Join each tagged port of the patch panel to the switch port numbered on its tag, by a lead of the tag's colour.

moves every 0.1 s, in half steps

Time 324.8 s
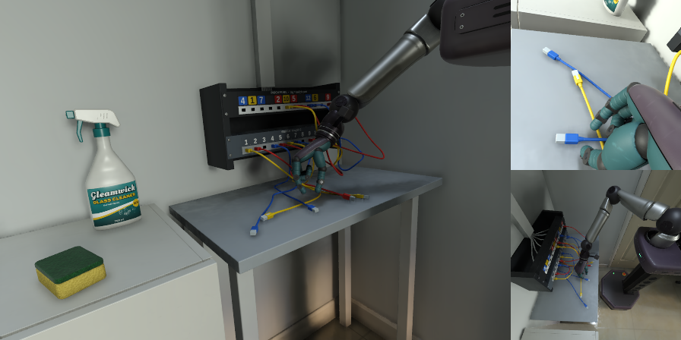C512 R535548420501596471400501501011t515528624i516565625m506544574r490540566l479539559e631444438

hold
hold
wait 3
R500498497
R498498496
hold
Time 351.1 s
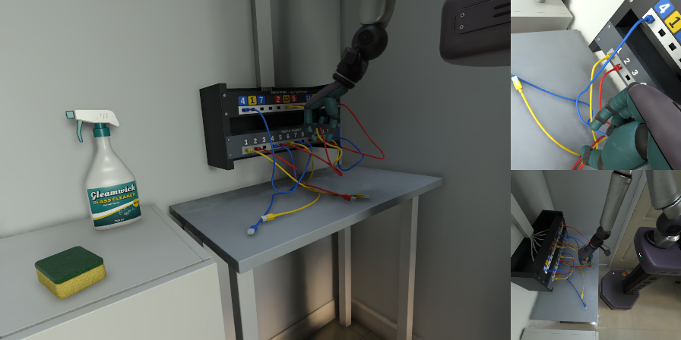C512 R545516424501600501409501541011t515528624i515565626m506544574r490540566l478539560e591378414

R552552492528414493500e552552559
R552552492528414498500e556556557
R552552495528418501500e556556555
R552552495527420503500e548558548
R548552497524424506500
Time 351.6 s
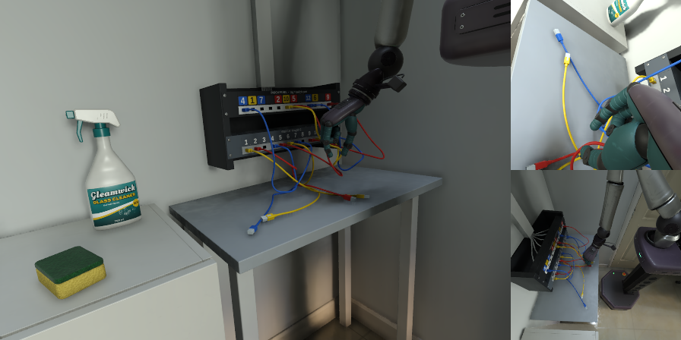C512 R555526424498598521401501484011t515528624i515565626m506544574r490540566l478539560e601389425

R547552498523426507500
R545552500520432510500
R541554502518436510500
R536560502516446509500
R529564504512454508500
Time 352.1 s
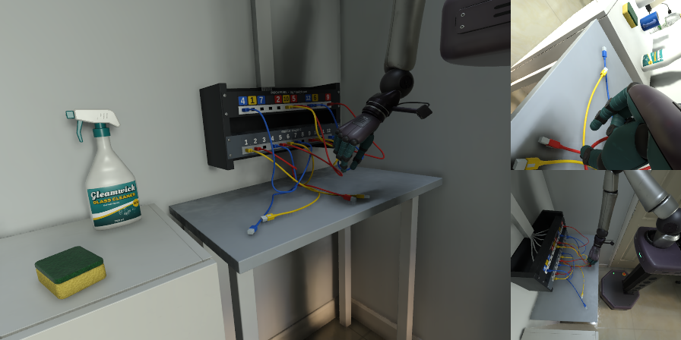C512 R562536425481594529417501444011t515528624i515565626m506544574r490540566l478539560e606401432

R517564502508470507500
R509558502
R502540501502494501500
R500522500
hold
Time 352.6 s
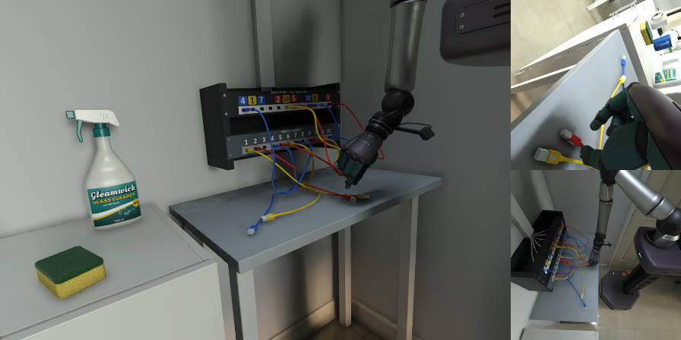C512 R564547426473592529428501431011t515528624i515565626m506544574r490540566l478539560e606411436

hold
hold
hold
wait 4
R495514503504496498500t500504499i500496499
R489530506505494497500t501508498i501492498m500500498r500500498l500500498
